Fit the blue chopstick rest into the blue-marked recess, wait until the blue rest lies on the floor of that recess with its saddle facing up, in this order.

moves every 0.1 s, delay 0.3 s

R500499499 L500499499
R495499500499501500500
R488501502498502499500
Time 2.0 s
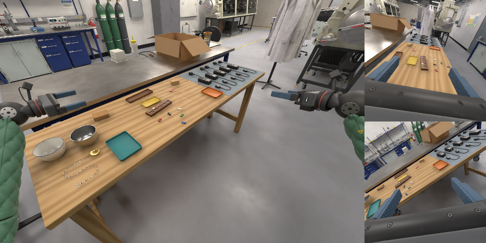C540 R607581386452527584588521544110e669645249 L392590393568510572572504431110e362664256

R476503506496504498500
R463506510493506498500
R455508513491507498500 L499499499
R451510514491508497500
R451511513491508497500
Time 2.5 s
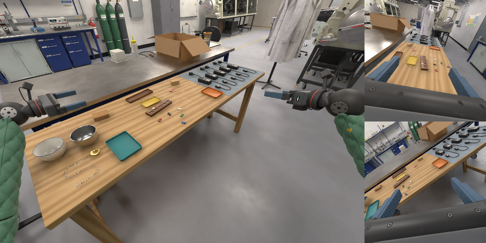C540 R597583389457533584590522537110e668644257 L392590393568511572572504431110e361664257

R450512513491509497500
R451513513490508497500 L500498498
R452514513490508497500e456508556
R453515513490508498500
R452516513491508498486
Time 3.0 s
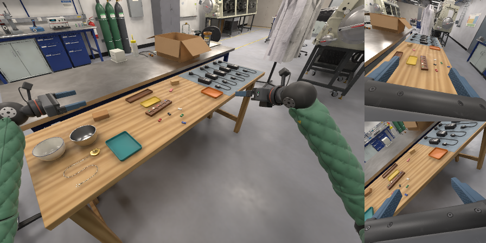C540 R572590397472549583596522520110e655646284 L392590393568511572572504431110e362664256

R453517513491508497500
R453519513490508497473e463492544
R455519513490508497500e481475543
R456521513491509497486e490462544
R458523513491508498500e490459543
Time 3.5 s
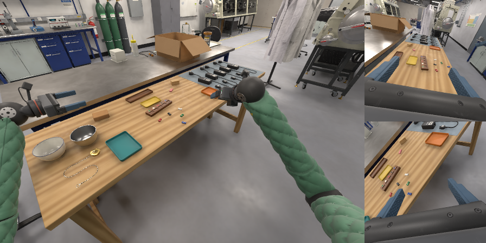C540 R548600404486564576598519502083e633647308 L392590392568510572572504431110e362664256

R458525514490508498487e486459542
R459527514490508498500e482460540
R461529513490508498486e479459538
R464533513490508498500e478463534
R467536514490508498500e475463532
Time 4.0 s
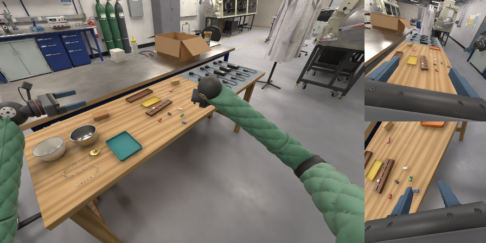C540 R525613412502576565598512483056e627626330 L392590392568511572572504431110e362664255

R473539513491507498500e477467527
R480539511491507498500e477477521
R489535508492506499500e481489513
R494529506494505499500e486492509
R499521504496503499500e491494506
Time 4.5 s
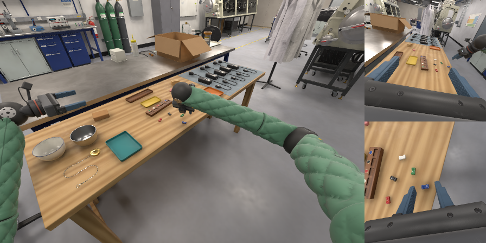C540 R509633419514585551595503468042e617609345 L392590392568510572572504431110e363664255

R501512501497502500500e493498504
R501505500
hold
R501499499
hold
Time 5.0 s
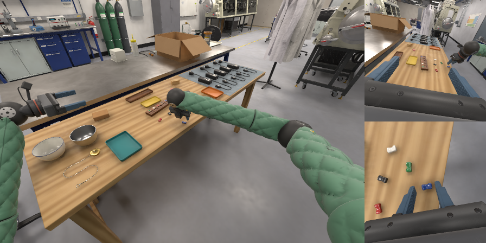C540 R508643421518588543593500462042e614606347 L392590392568510572572504431110e362664255

hold
hold
hold
R501497498
R502497498
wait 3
R501501500
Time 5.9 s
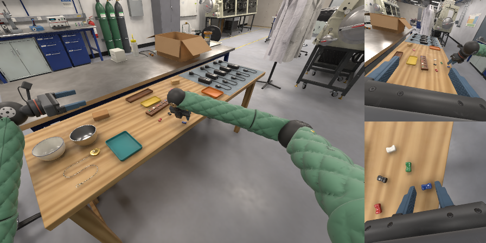C540 R508643421518588543593500462042e614606347 L392590392568510572572504431110e362664255

R502505502
R502509503
R502512504500499500500
R502512503
R502510501
R502506500
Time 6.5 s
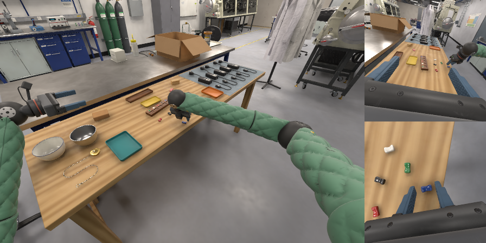C540 R508646422518588543593500463042e614607347 L392590392568510572572504431110e362664255

R501503499
hold
hold
R501498499501500500482
hold
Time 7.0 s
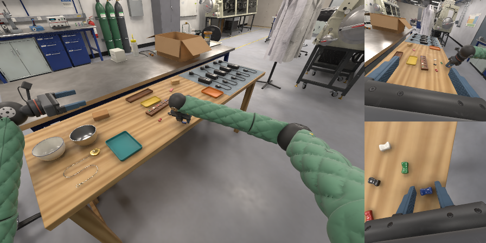C540 R509650423517588543593500463042e614609346 L392590392568510572572504431110e362664255

hold
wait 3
R500493501500500500505
R499487503500499500500
R495481510500495500500
R491481516500490500500
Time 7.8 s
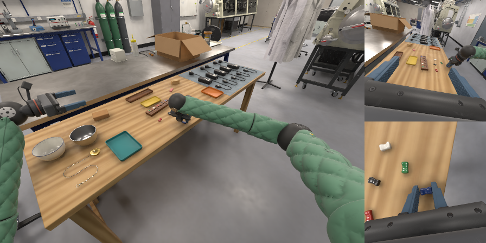C540 R509650423517588544593500463027e614608346 L392590392568510572572504431110e362664255

R488483522500485500500
R487487526500482500500
R486489528500480501500
R485490528500480501500
R485493528500480501500
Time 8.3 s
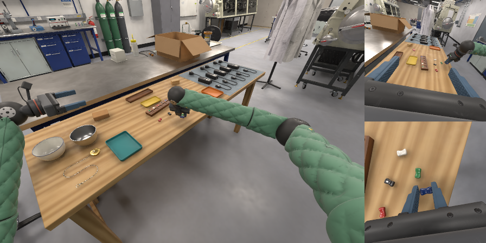C540 R504642431511588546598499479027e611602349 L392590392568510572572504431110e362664255

R484494528501480500500
R484495528501480500500
R484496528501480501500
R485497528500480501500
R486498527500481501500
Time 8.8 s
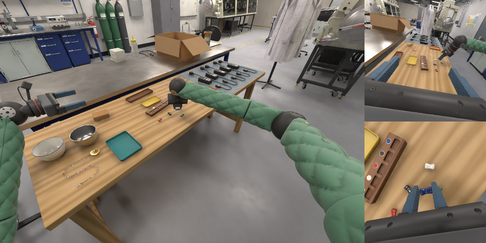C540 R496639446494588546599499514027e605597353 L392590392568510572572504431110e362664255

R485498527500481500500
R484499526501481500500
R485500526501480501500
R486502526501481501500
R486503525500482501500
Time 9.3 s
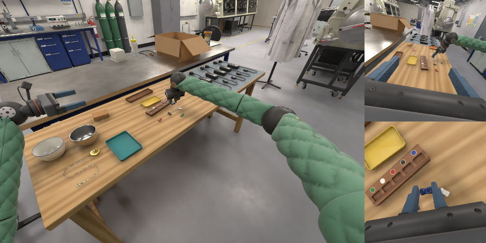C540 R488639461478589541588500548027e595595356 L392590392568511572572504431110e362664255

R487504522500483500500
R490505518501485500500
R493505512501488500500
R497504506500493500500
R499502502500496500500
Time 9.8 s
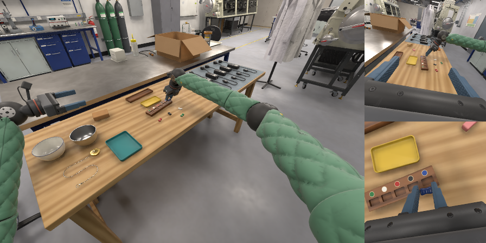C540 R480641474466589531568500574027e579593359 L392590392568511572572504431110e363664255

R500500500
hold
hold
hold
R501500498
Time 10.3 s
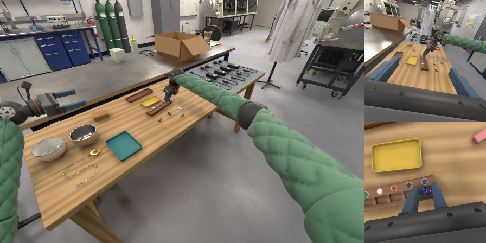C540 R478644477463588528560500580027e575593359 L393590391568510572572504431110e363664255

R501501497501499500500
R501503497
R501503498
R501503499
R501503499
R501502498
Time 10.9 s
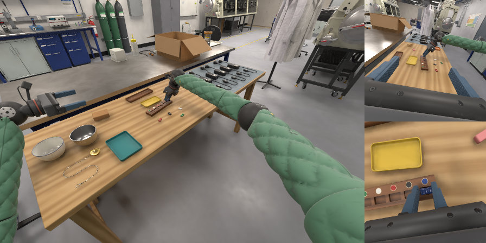C540 R478645477463588528559499581027e576594359 L393590391568510572572504431110e363664255

hold
hold
hold
R501499499500500500514
R501499499500500500508
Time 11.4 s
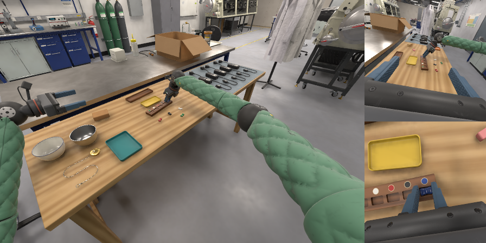C540 R478647477463588528559499581027e575595359 L393590391568510572572504431110e363664255

hold
hold
R501496499
R501492498
R502484498
R504476496
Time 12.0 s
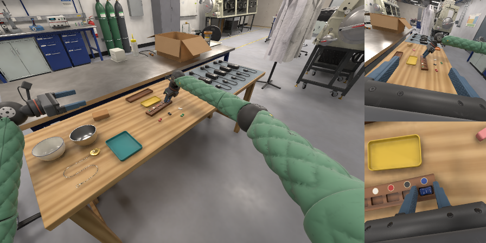C540 R478647477463588528559500581035e575595359 L393590392568510572572504431110e363664255

R507470494500500500515
R509466492
R512467491
R514471490
R512478491
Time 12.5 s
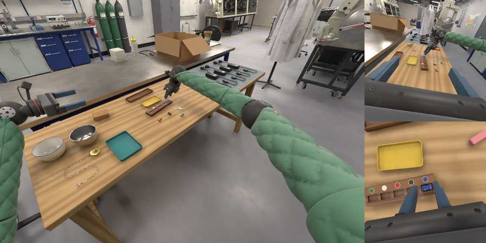C540 R480635475463588528559499580039e580590360 L393590391568510572572504431110e363664255

R509484493
R505491495
hold
hold
hold
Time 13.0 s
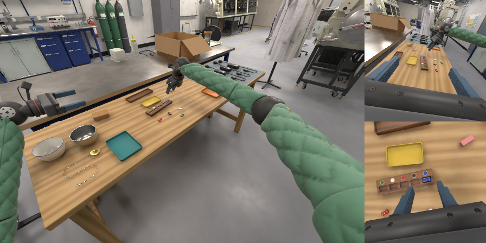C540 R485626472463588528559499580050e588587359 L392590392568510572572504431110e362664255

hold
hold
hold
hold
hold
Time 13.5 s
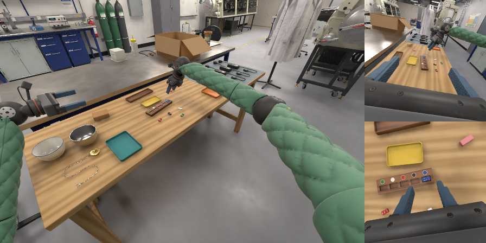C540 R485626472463588528559499581050e588587359 L392590391568510572572504431110e362664255

hold
hold
hold
hold
hold
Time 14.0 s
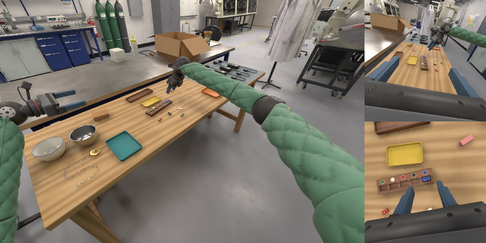C540 R485626472463588528559499581050e588587359 L392590392568510572572504431110e362664255

hold
hold
hold
hold
hold
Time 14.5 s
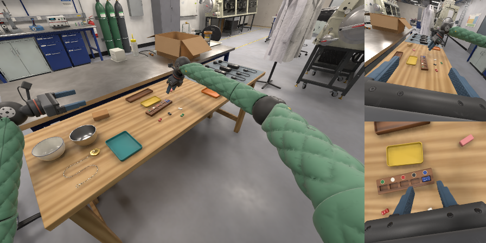C540 R485626472463588528559499581050e588587359 L392590392568510572572504431110e362664255

done
